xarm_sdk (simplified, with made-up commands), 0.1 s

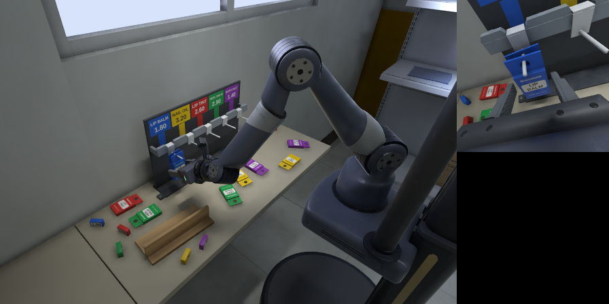R 549 315 132, 89 1 -45, 1 -100 0, 64. Base. Camera -53 747 737, 54 -60 -59, -73 -68 2
arm.set_servo_cartesian([549.4, 315.1, 132.0, -179.8, -63.2, 0.2])
arm.set_gripper_position(493)
base.move(0.0, 0.0, 0.0)

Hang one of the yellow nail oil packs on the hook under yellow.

arm.set_servo_cartesian([542.9, 315.1, 132.1, -179.8, -63.2, 0.1])
base.move(0.1, 0.0, 0.0)
